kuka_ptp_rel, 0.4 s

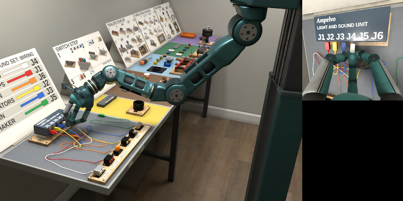R joints -7 36 73 34 -56 133, 690 143 48, 37 15 -92, -63 -68 -37, 2, tips 0 -10 152, 8 5 152, 7 -4 137. Torso joints 603. Base. Camera 261 1297 674, 10 -92 -39, -99 -13 6

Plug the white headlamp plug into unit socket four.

PTP_REL {A1 0.36, A2 1.09, A3 -2.09, A4 0.70, A5 0.56, A6 -0.98}
GRIP(2.6)
